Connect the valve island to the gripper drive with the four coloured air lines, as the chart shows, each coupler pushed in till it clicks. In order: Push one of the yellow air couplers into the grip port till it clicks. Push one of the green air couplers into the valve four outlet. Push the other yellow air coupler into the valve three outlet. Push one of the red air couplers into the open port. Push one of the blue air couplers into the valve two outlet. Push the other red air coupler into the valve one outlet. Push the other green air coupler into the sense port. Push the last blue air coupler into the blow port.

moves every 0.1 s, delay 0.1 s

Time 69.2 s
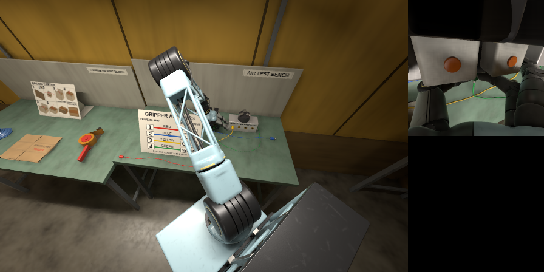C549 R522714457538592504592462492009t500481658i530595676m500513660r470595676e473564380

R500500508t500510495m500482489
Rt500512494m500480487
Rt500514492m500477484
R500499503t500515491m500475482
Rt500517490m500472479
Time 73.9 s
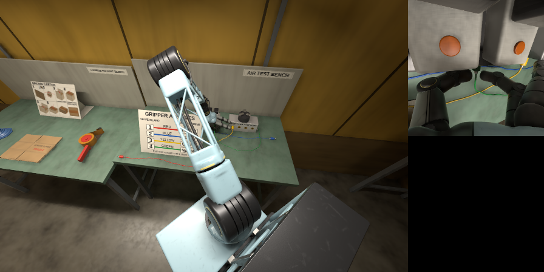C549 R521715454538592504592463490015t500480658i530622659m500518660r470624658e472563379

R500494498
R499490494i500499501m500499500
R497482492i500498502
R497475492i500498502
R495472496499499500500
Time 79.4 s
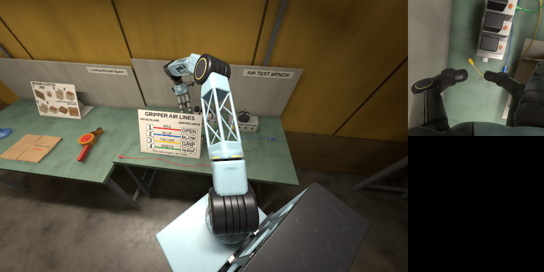C549 R469681491529596502503502400032t500471658i530625657m500527660r470623658e509575398

R488506505498495500500
R485508508
R481510510500499500500
R483509508
R489506505
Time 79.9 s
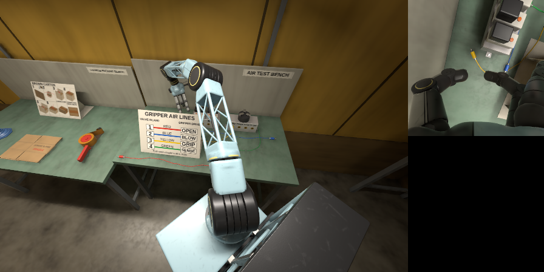C549 R461685495529596501512497401032t500471658i530625657m500527660r470623658e501585401

R495502503
hold
hold
hold
hold
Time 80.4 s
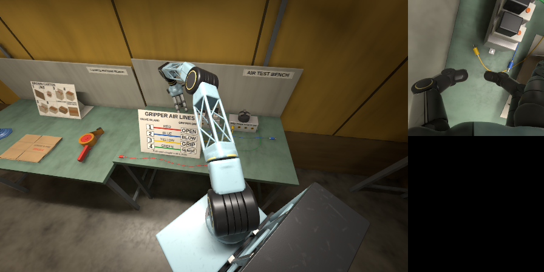C549 R458686497529596501513497401032t500471658i530625657m500527660r470623658e498589402

R502504499t500499500m500501500
R504509498
R506512498501501501500
R507513497503503502500t500499500
R508513497505504503500
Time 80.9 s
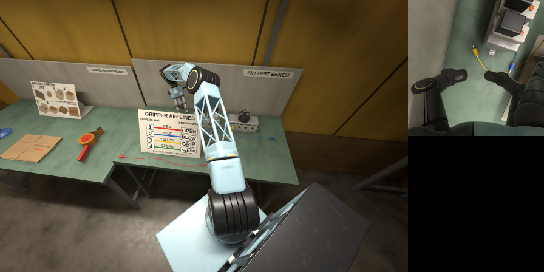C549 R460691496528596503510500401033t500471658i530625657m500527660r470623658e501587402

R507512497506504504500e519488499
R507512498505504504500
R508512499504505504500
R507512499502505502500
R506512499499505499500
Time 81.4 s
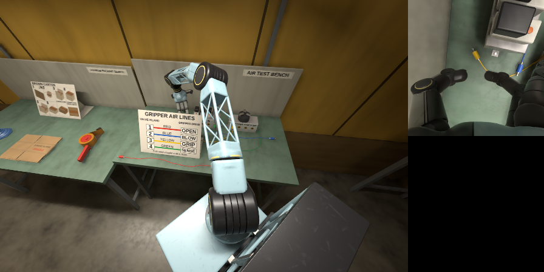C549 R464698495523597508502508400034t500470658i530625657m500528660r470623658e508584401

R506513501496506497500
R507514502494506496500
R508514502494505495500
R508514502495505495500
R508516502496504496500
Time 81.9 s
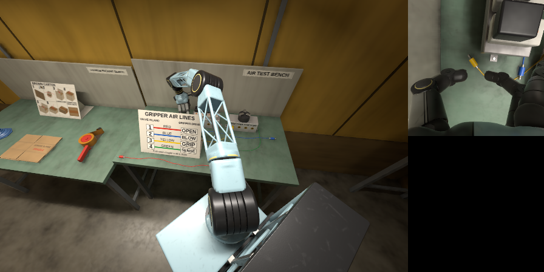C549 R468705495530595498493500400034t500470658i530625657m500528660r470623658e504594404

R509519502
R507522501499501499500
R504522500
R501518500
R500510500
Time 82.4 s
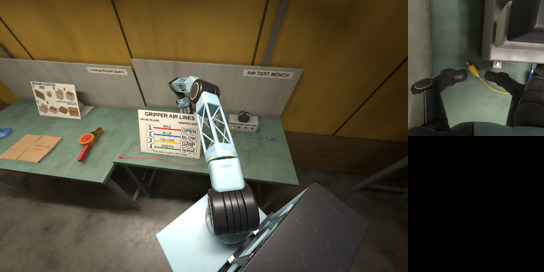C549 R471716496532594493489497401034t500470658i530625657m500528660r470623658e501605407

R500504500i500499501
hold
R500500500i500499500
Ri500499501
Ri500498502
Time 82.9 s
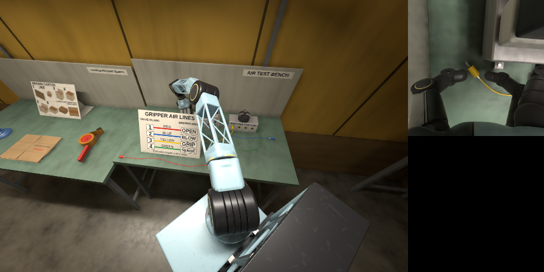C549 R471718496532594494489497401034t500470658i530623658m500528660r470623658e501607407

Ri500498502
Ri500499500
hold
R500500500i500503497
R500502500i500505495
R500504500i500505495
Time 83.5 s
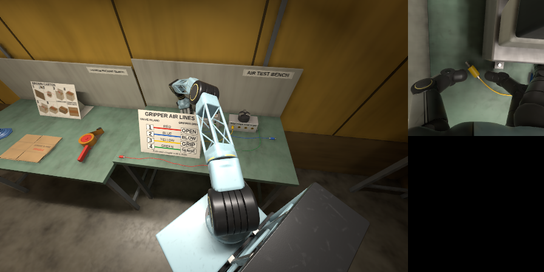C549 R471718496532594494489497401034t500470658i530623658m500528660r470623658e501607407

R500506500i500502498
R500506499i500500501
R499505499
R499505500
R500505500i500499501
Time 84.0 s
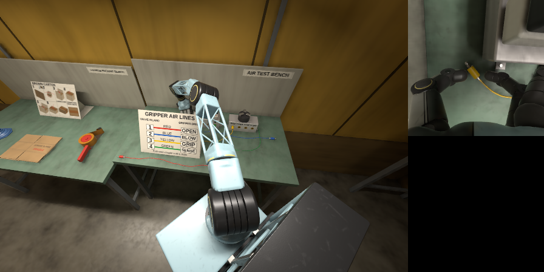C549 R471721496532594494489497401034t500470658i530625657m500528660r470623658e500609407

R501505500
R501504500
R500504500i500499501
R500504500
R500503500i500499500
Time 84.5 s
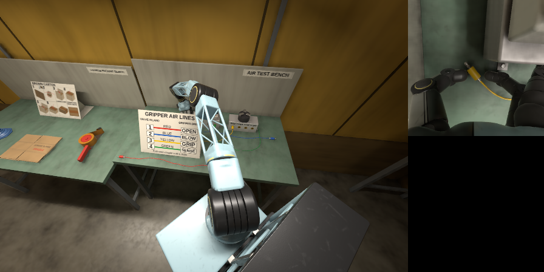C549 R471723496532594494489497401034t500470658i530625657m500528660r470624658e500610407

R500503500i500502498r500502498
R500505500i500501499
R500505500i500504496
R500500500500500500500i500504496
R500500499501500500500i500504496
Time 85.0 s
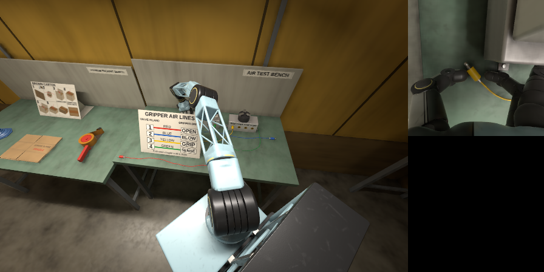C549 R471724496532595492489496401034t500470657i530624658m500527660r470624657e500612408

Rr500501499
Ri500504496
Ri500504495
hold
Rt500501501i500501498m500499500r500500499
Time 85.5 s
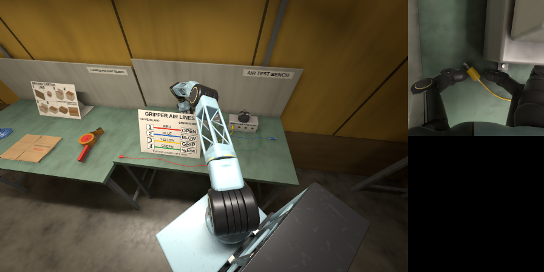C549 R471724496532595493489496401034t500470657i530624657m500527660r470624657e500611408

Rt500504501i500501499m500495500
Rt500505500
Ri500502498m500495500
Rt500503500m500495500
Rt500498500m500499500
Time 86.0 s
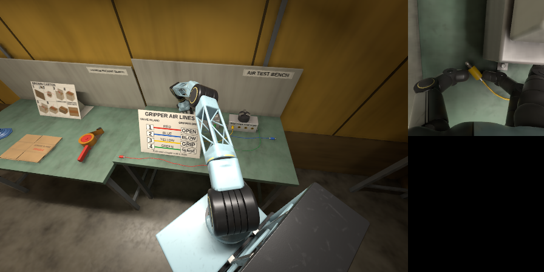C549 R471724496531595492489496401025t500474658i530622660m500522661r470623659e500612408

Rt500504497i500501499m500491495r500501500
Rt500511494i500498501m500481489r500497502
Rt500518490i500495504m500473483r500493506
Ri500493506m500476487
Rt500517492i500493505m500481491
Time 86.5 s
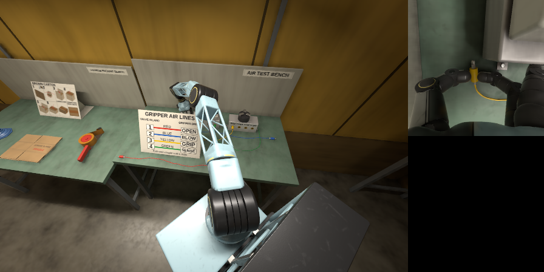C549 R471724496532595492489496401010t500479655i530616664m500513655r470622659e500612408

Ri500493505m500480491r500491507
Rt500517492m500478489r500490508
Rt500517490i500492505m500476486
Rt500518490m500474485r500492506
Ri500492505r500491507
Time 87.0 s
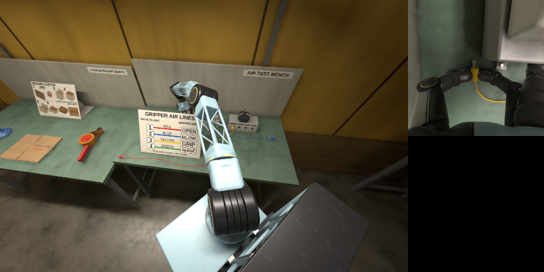C549 R471724495531595492488495401009t500481657i530612667m500513658r470621660e500612408

Rt500518489i500492505
hold
hold
R502502502502499499500
R501500502
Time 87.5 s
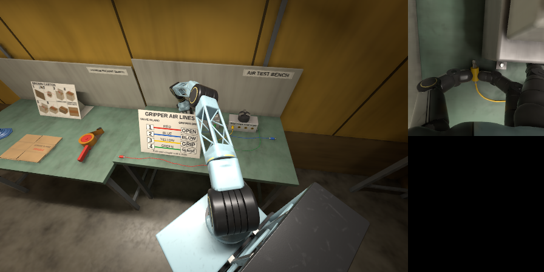C549 R471723495531595492488495401008t500481657i530611668m500513659r470621661e500611408

R498496503
R493488502i500492505
R488476500i500492505r500492506
R484463496i500493504r500492505
R481452491r500492505
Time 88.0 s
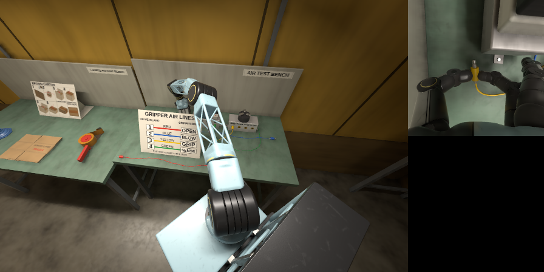C549 R467716495532595494489497401008t500481658i530603673m500513659r470612667e498608407

R482446487r500492505
R485446484i500498501r500493504
R489451482500501500500
R492459484500502500500e505469490
R494467486500504500500i500498500r500497502
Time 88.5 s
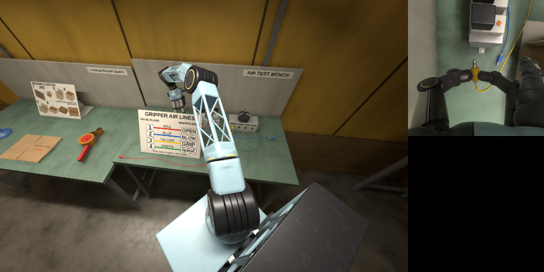C549 R459687487532595495488499401008t500481658i530599675m500513659r470601674e498583400

R496475489502507501500
R497479490504511501500i500498501
R498478490506515502500t500518488i500497501r500500499
R498477490508518503500
R499475488510521504500r500500499
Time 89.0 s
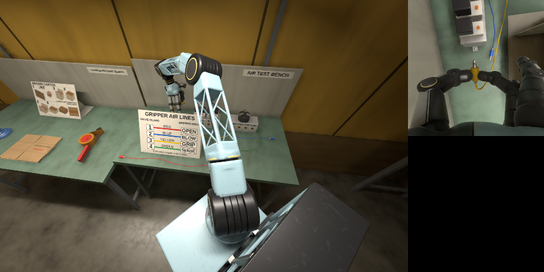C549 R457675481528596497466508406008t500481658i530594676m500513659r470599675e501569394

R499475488512523506500r500496502
R498476489513524508500
R499478489512525509500
R499480489512525509500
R500481490511524510500
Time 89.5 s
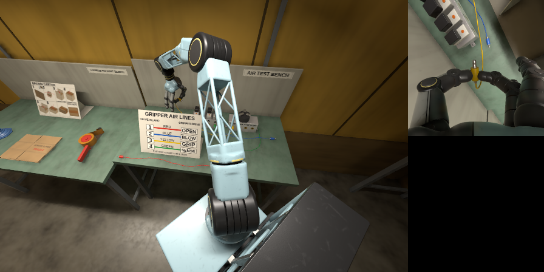C549 R456663475517598510426519435008t500481657i530594676m500513659r470595676e506549381

R500482490511524511500e512471475
R501483491511524512500
R501484491510524512500
R501485491509524513500
R502486492508524513500
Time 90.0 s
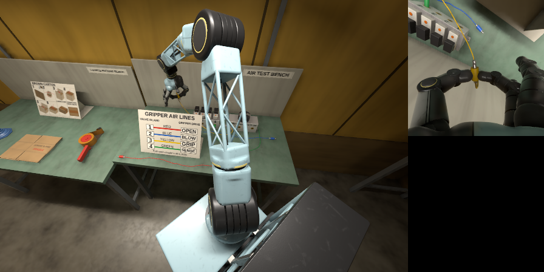C549 R456654471505597524404511475008t500481657i530594676m500513659r470595677e510537370

R504487492507524514500
R503488492506524514500
R504489492506525514500
R505490492505525514500
R506491492503524514500
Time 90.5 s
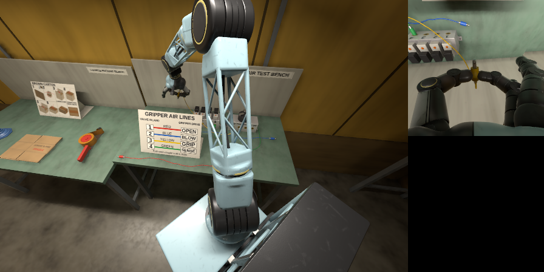C549 R458647467493593537405483526008t500481657i530594676m500513659r470595677e511524353

R508492493502524514500
R509494494501525514500
R508494494500525513500
R509494494499525513500
R509494493497526512500
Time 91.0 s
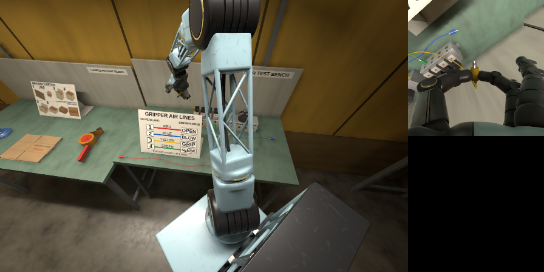C549 R462644464489590542431463562008t500481657i530594676m500513659r470595677e510520346

R510494494496526512500
R509495494496526511500
R510496494495526510500
R510496495494526509500
R511496495493526508500
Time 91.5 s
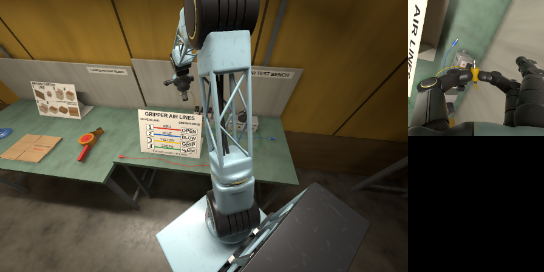C549 R468641461492591540484460590008t500481657i530594676m500513659r470595677e508517340

R510497495492527507500
R510497495492527506500
R510497496492527506500
R511498496492527505500
R511499496492527503500
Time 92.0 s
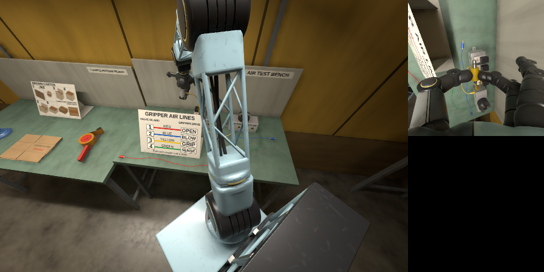C549 R473640458498596530531473591008t500481657i530594676m500513659r470595677e504517340

R510501496491527502500e493505509
R510502497491527502500
R511503497492528501500
R510506497492528500500
R510509497492528500500
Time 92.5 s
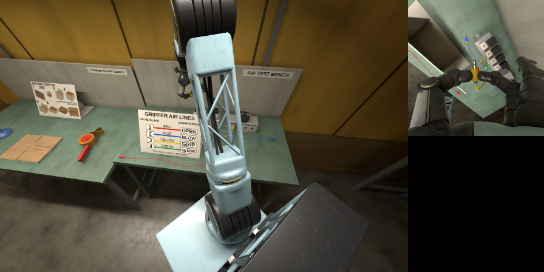C549 R479641455505599514574487566008t500481657i530594676m500513659r470595677e500520344

R512512498493528499500
R512514499494527498500m500475485
R512518499494527498500
R512520499495527498500
R514522499497525498500
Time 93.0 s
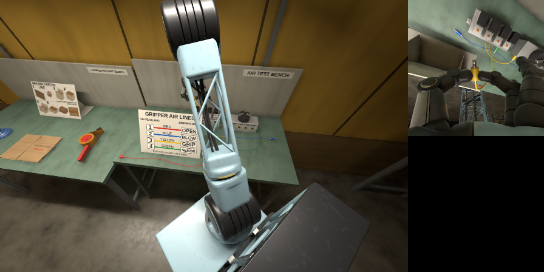C549 R486649454511599497598490520008t500481657i530594676m500513659r470595677e494527352

R513522499498522498500
R512521499499518498500
R511521500499514498500
R511520499500509499500
R513525499501505500500
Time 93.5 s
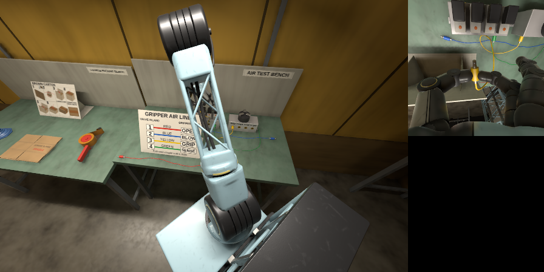C549 R492660454512599490598487485008t500481657i530594676m500513659r470595677e490533360

R518535498500502500500
R521546498
R522553498e507517522
R522555496501500500500
R518554494
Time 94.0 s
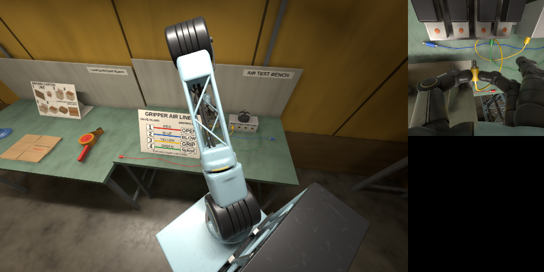C549 R503683453512599489598487482008t500481657i530594676m500513659r470595677e491541369

R511550488
R504542479
R501533473
R499526473
R498520478
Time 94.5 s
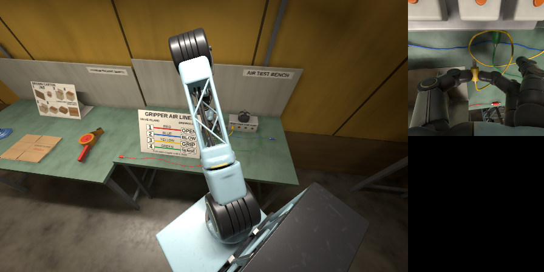C549 R507708442511599490598487482008t500481657i530594676m500513659r470595677e491549376

R498513485
R499507492
R500503497
hold
hold
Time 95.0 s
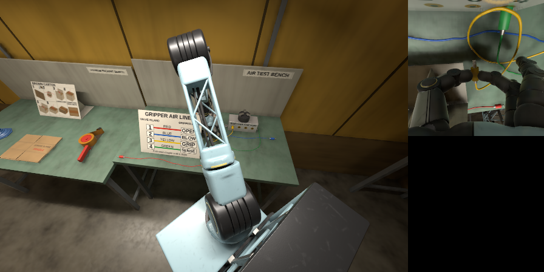C549 R507712437511599490598487482008t500481657i530594676m500513659r470595677e490549376

hold
hold
R501501506503501499500
R503502512507502499500
R504502514508502499500
R505501514509502499500
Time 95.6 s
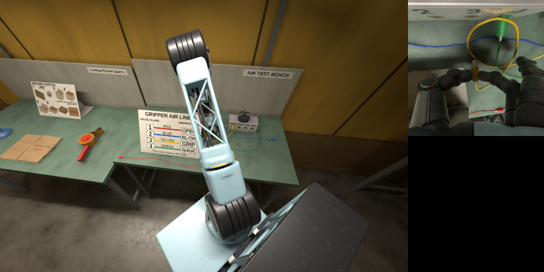C549 R508713441512599497597487479008t500481657i530594676m500513659r470595677e489550376

R504502514509502499500
R502502514509502498500
R501502515509502498500
R500502515508502499500t500519487
R500501515505501499500t500519489m500472481
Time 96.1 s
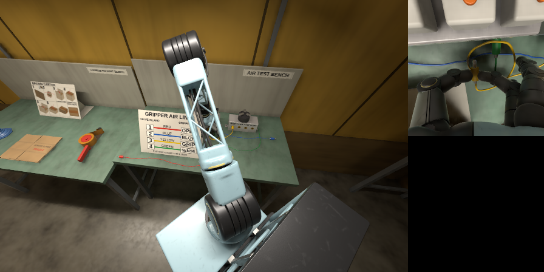C549 R509714450515598512596489474008t500481657i530594676m500513659r470595677e486551376

R500500514
R500500509
hold
hold
hold
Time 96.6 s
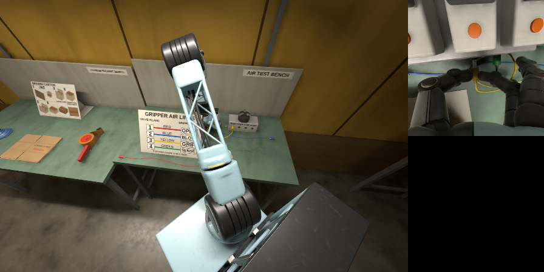C549 R509714454515598514596489473008t500482658i530594676m500513659r470595677e485552377

hold
R499498497498500501500
R498496493495500501500
R497494487492500502500
R498491483490500502500e511494499
R506487478491500502500
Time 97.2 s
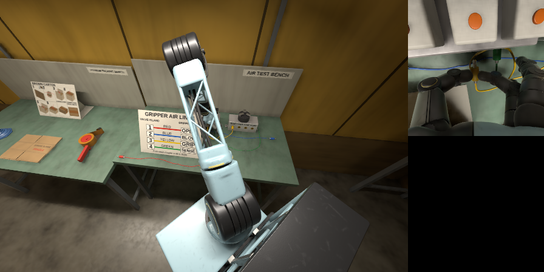C549 R508713450514599507596488474008t500482658i530594676m500513659r470595677e487551377

R515484473492500502500
R525480469494500501500
R531476467496500500500
R530473464501500500500
R525471462506501499500
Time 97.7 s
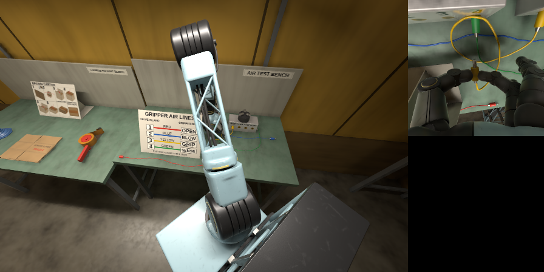C549 R519702434512599496596487476008t500482658i530594676m500513659r470595677e497538367

R519469459509501498500
R513469458511500497500
R511470456509500497500
R509471455506500498500
R508474457
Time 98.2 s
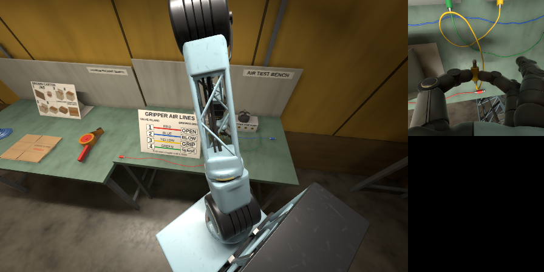C549 R528687414514598512596489474008t500482658i530594676m500513659r470595677e500521346

R507478459499500500500e512480457
R505483466497500500500e513485465
R504487473497501500500
R503491482497501500500
R502495489
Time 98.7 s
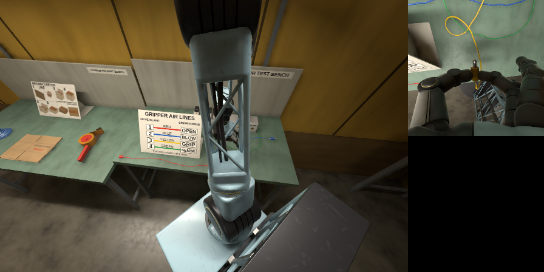C549 R531676394514598513596490473008t500482658i530594676m500513659r470595677e507511323

R501498496
hold
R500500501499500500500
R500500500
hold
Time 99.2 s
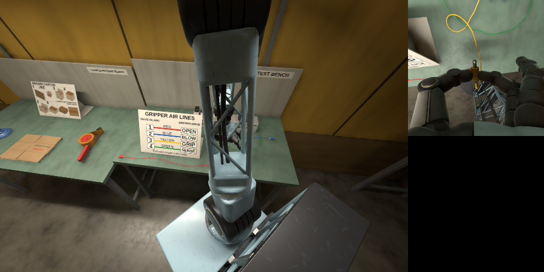C549 R532674391514598511596489473008t500482658i530594676m500513659r470595677e508510320

hold
R499505499
R498513499
R497524499
R496534499
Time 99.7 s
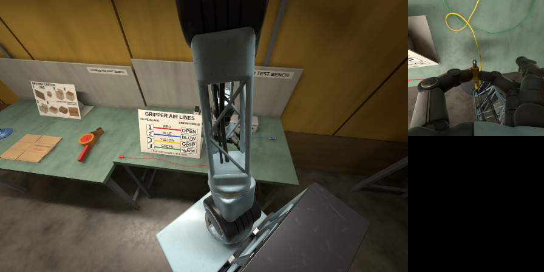C549 R531678391514598511596489473008t500482658i530594676m500513659r470595677e505512326

R493544501
R491551504
R490552511
R489547519
R491536527
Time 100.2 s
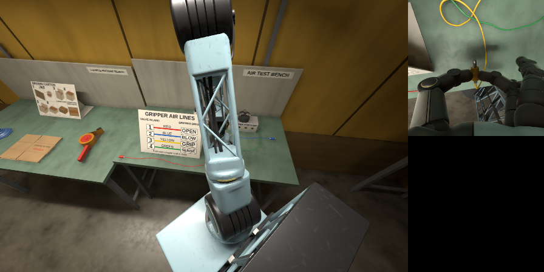C549 R527701393515598510596488473008t500482658i530594676m500513659r470595677e500524350

R493523534500499500500
R494510544498500500500
R493500551496500501500e500514517
R488495554492500502500
R483494553489500503500
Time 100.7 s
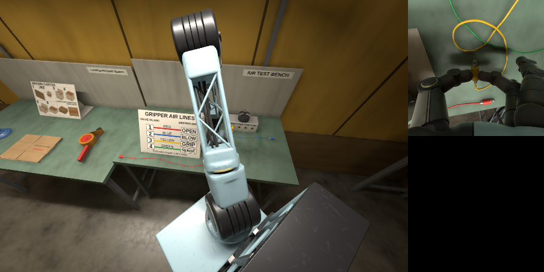C549 R523712413515599506596488474008t500482658i530594676m500513659r470595677e497537366

R476497550488500503500
R473500548491500502500
R475503545500499501500
R479505540509499499500
R488505532513500498500
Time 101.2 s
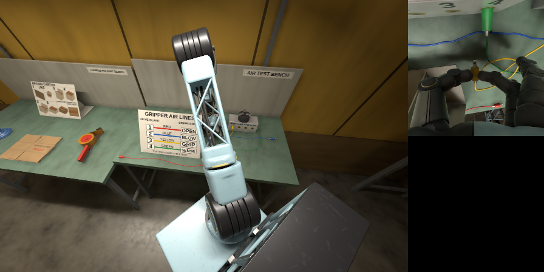C549 R511711439511599491596487476008t500482658i530594676m500513659r470595677e493549377

R496505525513500498500
R501504517510500499500
R502502509507500499500
R501501503
hold
